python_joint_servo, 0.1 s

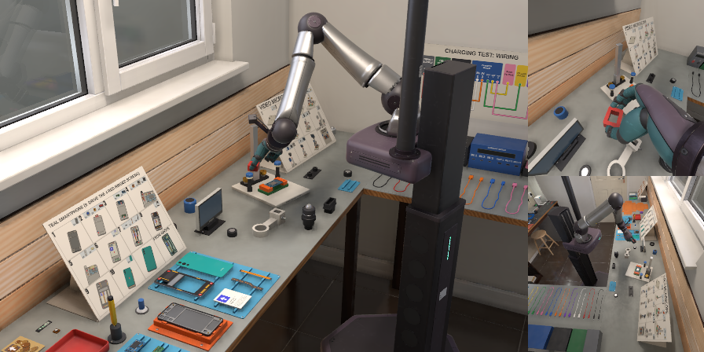R joints -16 57 46 115 78 -79 18, 439 263 218, 46 27 -84, 50 -87 -1, 35, tips 15 21 124, 24 71 126, 6 71 126, -11 43 56, -22 42 51. Torso joints 808. Base. Camera -903 1639 1053, 62 -66 -42, -73 -68 -1
arm.servo_j([-0.281, 0.999, 0.797, 2.010, 1.356, -1.372, 0.306])
arm.gripper.move(0.035)
arm.move_thumb(0.015, 0.021, 0.124)
arm.move_index(0.024, 0.071, 0.126)
arm.move_middle(0.006, 0.071, 0.126)
arm.move_ring(-0.011, 0.043, 0.056)
arm.move_little(-0.022, 0.042, 0.051)
torso.move(0.808)
base.move(0.000, 0.000, 0.000)

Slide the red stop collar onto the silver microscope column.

arm.servo_j([-0.166, 0.924, 0.800, 1.962, 1.432, -1.343, 0.209])
arm.gripper.move(0.020)
arm.move_thumb(0.015, 0.034, 0.122)
arm.move_index(0.023, 0.063, 0.124)
arm.move_middle(0.006, 0.064, 0.124)
arm.move_ring(-0.011, 0.043, 0.055)
arm.move_little(-0.021, 0.041, 0.051)
